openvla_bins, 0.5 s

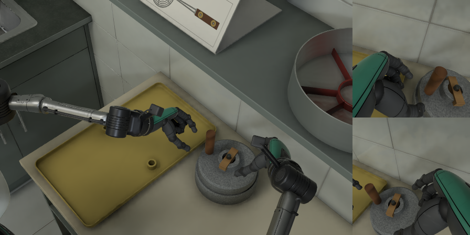R 173 96 1075, -52 24 82, 56 -63 54, 57, tips 15 -2 125, 15 96 126, 6 43 74, -10 40 66, -21 39 59. L 36 53 1197, 67 63 40, -31 72 -62, 31, tips 15 -15 124, 15 -78 125, 6 -44 74, -10 -40 66, -22 -39 59. Base. Camera 1100, -1 -63 -77

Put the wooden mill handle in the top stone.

128 128 128 128 128 128 152 128 128 128 128 128 128 128 128 128 128 128 128 128 128 128 72 137 111 128 128 128 84 128 128 128 128 128 128 128 128 128 128 128 128 128 128 128 128 128 128
